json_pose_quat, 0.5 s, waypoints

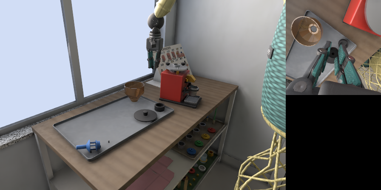R 684 -357 1032, 1 0 -100, -100 2 -1, 20. Base. Camera 301 628 1327, 38 -83 -42, -91 -42 1
{"arm": {"position": [0.684, -0.357, 1.032], "rotation": [0.006, -0.700, 0.714, -0.003], "gripper": 0.020}, "base": [0.000, 0.000, 0.000]}

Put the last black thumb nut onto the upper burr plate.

{"arm": {"position": [0.586, -0.426, 1.064], "rotation": [0.003, -0.739, 0.673, -0.001], "gripper": 0.012}}
